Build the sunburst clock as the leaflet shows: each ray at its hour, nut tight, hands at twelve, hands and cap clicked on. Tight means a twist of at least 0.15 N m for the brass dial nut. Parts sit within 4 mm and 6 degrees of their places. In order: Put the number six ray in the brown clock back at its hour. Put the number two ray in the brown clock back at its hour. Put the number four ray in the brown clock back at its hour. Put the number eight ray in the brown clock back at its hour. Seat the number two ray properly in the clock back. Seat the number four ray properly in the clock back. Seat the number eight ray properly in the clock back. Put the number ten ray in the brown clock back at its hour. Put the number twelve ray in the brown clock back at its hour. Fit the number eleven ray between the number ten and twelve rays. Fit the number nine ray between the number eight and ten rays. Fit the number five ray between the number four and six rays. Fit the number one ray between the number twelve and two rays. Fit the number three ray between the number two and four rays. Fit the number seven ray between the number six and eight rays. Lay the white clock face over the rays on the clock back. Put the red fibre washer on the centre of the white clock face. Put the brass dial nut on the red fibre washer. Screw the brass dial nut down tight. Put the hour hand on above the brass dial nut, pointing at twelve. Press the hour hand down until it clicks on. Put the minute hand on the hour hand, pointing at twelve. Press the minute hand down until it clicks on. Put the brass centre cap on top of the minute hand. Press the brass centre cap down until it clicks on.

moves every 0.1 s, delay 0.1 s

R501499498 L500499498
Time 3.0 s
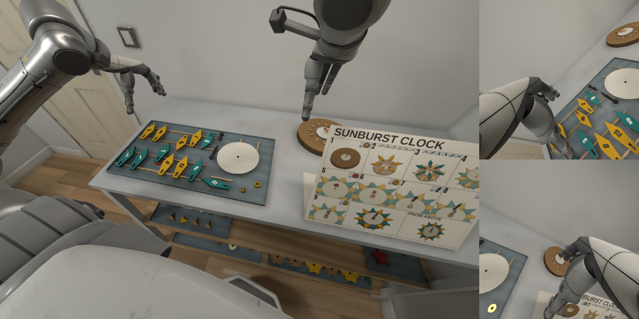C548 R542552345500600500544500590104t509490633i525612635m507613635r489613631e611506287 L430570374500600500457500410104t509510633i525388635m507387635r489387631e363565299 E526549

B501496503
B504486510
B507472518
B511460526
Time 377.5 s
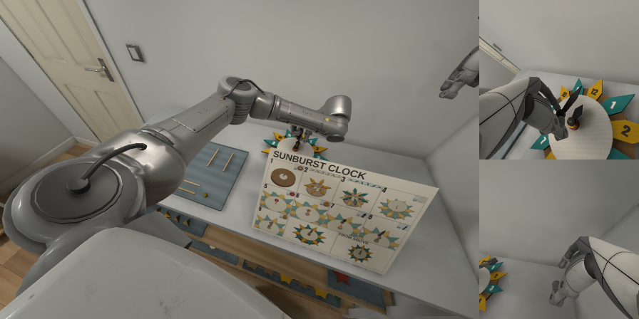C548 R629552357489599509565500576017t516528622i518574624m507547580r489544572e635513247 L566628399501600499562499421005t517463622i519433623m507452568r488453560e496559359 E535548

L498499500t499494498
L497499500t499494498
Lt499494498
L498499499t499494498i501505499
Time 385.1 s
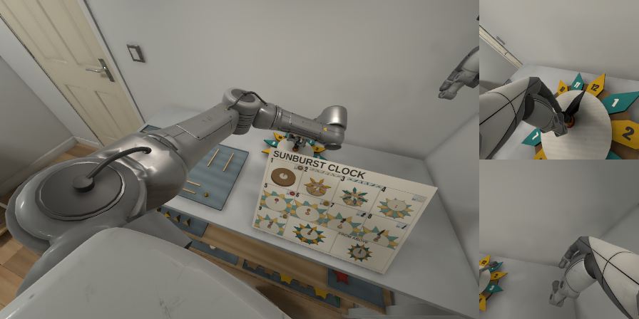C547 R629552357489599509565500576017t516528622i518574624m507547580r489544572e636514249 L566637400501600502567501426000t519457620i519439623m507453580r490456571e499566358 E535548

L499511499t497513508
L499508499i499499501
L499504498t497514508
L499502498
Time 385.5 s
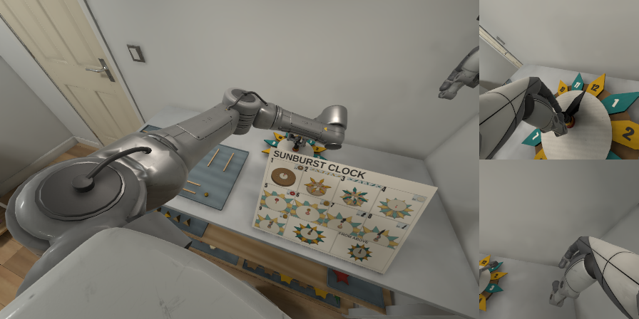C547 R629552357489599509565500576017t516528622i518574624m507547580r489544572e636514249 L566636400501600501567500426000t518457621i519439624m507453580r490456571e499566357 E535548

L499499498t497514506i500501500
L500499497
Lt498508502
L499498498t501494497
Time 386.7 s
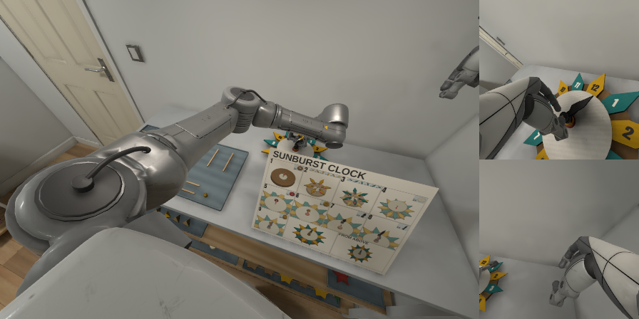C548 R629552357489599509565500576017t516528622i518574624m507547580r489544572e635513247 L566635399500600500567500426006t517465622i518433624m507453580r490456571e498565357 E535548

Lt499505500
hold
hold
L499499499500501500500
L499500499500508500500e498497502
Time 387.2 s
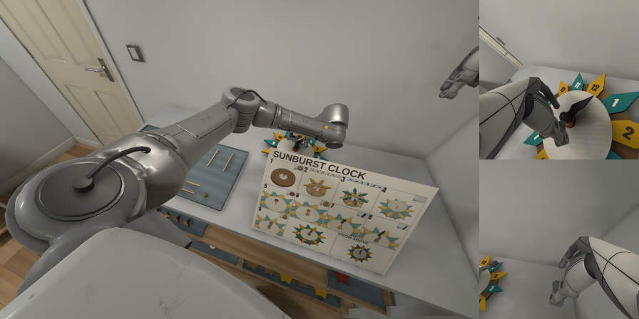C548 R629552357489599509565500576017t516528622i518574624m507547580r489544572e635513247 L566635399500600500567500426016t516471622i518427623m507453580r490456571e498565357 E535548

L499501499500513500500
L498503499500509500500
L498505499
L499505499
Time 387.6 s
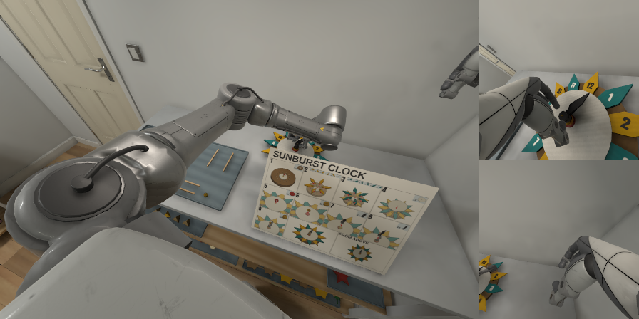C548 R629552357489599509565500576017t516528622i518574624m507547580r489544572e635513247 L566636399500600500557500418016t516472622i518427623m507453580r490456571e495563358 E535548

L500504499
L500502499
L499500499
hold
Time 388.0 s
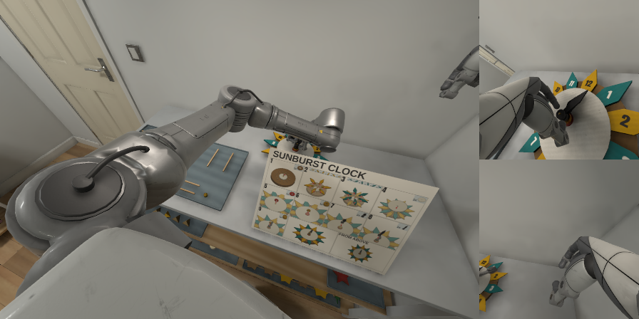C548 R629552357489599509565500576017t516528622i518574624m507547580r489544572e635513247 L566638399500600500557500418016t516472622i518427623m507453580r490456571e495565358 E535548

hold
Lt501498500i500501500
Lt501495500i500505500
Lt501495500
Lt501495500i500505500
Lt501495500i501505500
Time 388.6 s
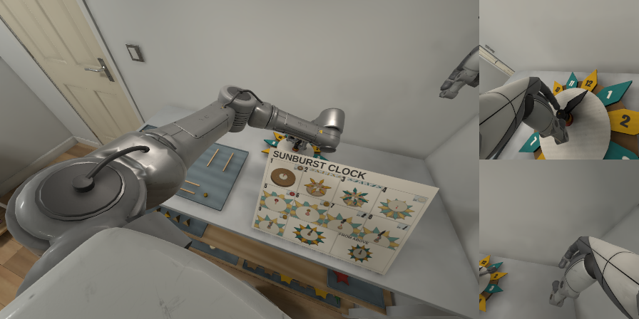C548 R629552357489599509565500576017t516528622i518574624m507547580r489544572e635513247 L566638399500600500557500418010t517468622i518430624m507453580r490456571e495565358 E535548

Lt501495500i501505500
Lt500499500i500501500
Lt500497498i500503498
Lt501494498i501506497m500500497r500500497
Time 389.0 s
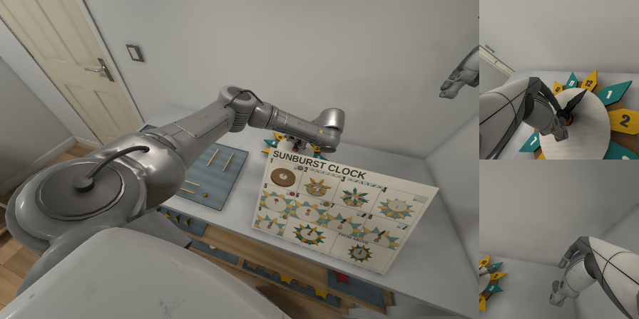C548 R629552357489599509565500576017t516528622i518574624m507547580r489544572e635513247 L566638399500600500557500418006t517465623i519433624m507453580r490456571e496565358 E535548

Lt501492497i501508496
Lt500492498i501507497m500500496r500500497
L499499499500496500500m500500497r500500497
L499499499500492500500m500500497r500500497
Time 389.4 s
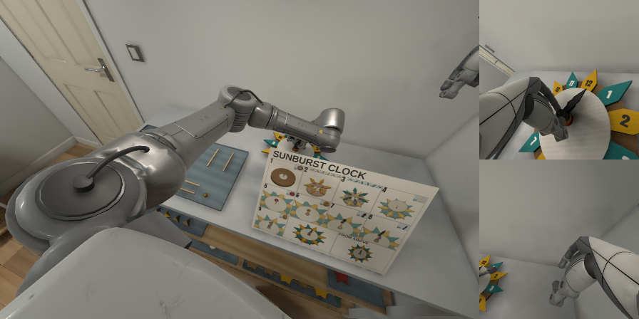C548 R629552357489599509565500576017t516528622i518574624m507547580r489544572e635513247 L566638399500600500557500418005t517464622i518434623m507453577r490456568e496565358 E535548

L499499499500489500500m500500497r500500497
L499499499500487500500m500500497r500500497
L499499499500487500500
L499499499500488500500m500500497r500499497
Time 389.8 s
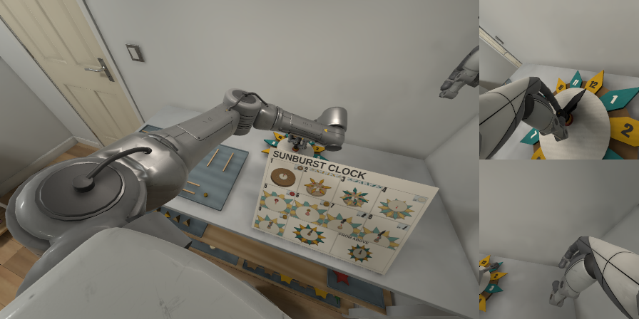C548 R629552357489599509565500576017t516528622i518574624m507547580r489544572e635513247 L566638399500600500569500428005t517464622i518434623m507453572r490456564e500566356 E535548

L499499499500492500500
L498499500501495500500m500499497
Lt501492497r499499499
L498499499500499500500
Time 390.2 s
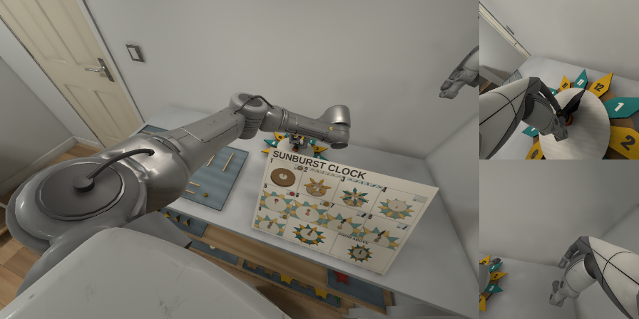C548 R629552357489599509565500576017t516528622i518574624m507547580r489544572e635513247 L566638399500600500578500437005t517464622i518434623m507452569r490455561e503567353 E535548

hold
hold
L499499500500503500500
L498499500500505500500
